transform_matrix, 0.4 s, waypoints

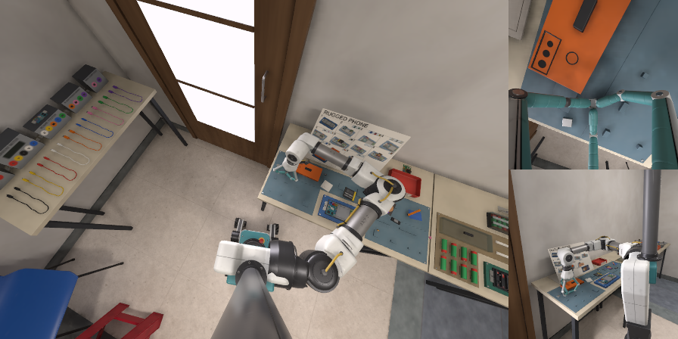R 490 -126 -13, 0 0 -100, -95 31 0, 11, tips 0 -12 167, 11 7 167, -9 6 167. Base. Camera 125 1 946, 35 6 -93, 15 -99 0
matrix: -0.310 -0.951 0.005 0.490 -0.951 0.310 0.004 -0.126 -0.006 -0.003 -1.000 -0.013; gripper: 0.011; thumb: 0.000 -0.012 0.167; index: 0.011 0.007 0.167; middle: -0.009 0.006 0.167
base: 0.000 0.000 0.000

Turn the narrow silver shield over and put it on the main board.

matrix: -0.285 -0.958 0.005 0.487 -0.958 0.285 -0.002 -0.131 0.001 -0.006 -1.000 0.027; gripper: 0.008; thumb: 0.000 -0.011 0.167; index: 0.009 0.005 0.167; middle: -0.008 0.005 0.167
